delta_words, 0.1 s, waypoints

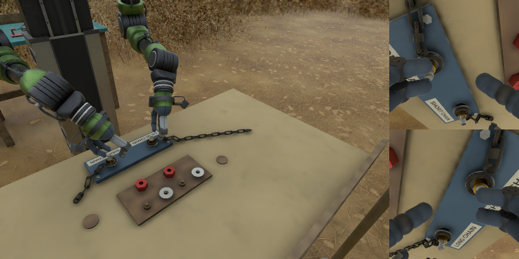R -223 479 503, 20 97 13, -92 14 36, 41, tips 0 -30 130, 12 29 131, -12 28 131. L -105 479 597, -15 97 -19, 27 -14 -95, 41, tips 0 30 130, 12 -29 131, -12 -29 131. Base. Camera 1411, 2 60 80, 100 -3 0

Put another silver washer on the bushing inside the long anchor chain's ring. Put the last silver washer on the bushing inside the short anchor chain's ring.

R right 48 down 2 near 29 tipnear 3 ccw 11 tipleft 4 open 1t500500500i500500500m500500500 L right 48 down 3 near 40 tipaway 5 cw 1 tipright 4 open 2t500501500i500500500m500500500 B500500500
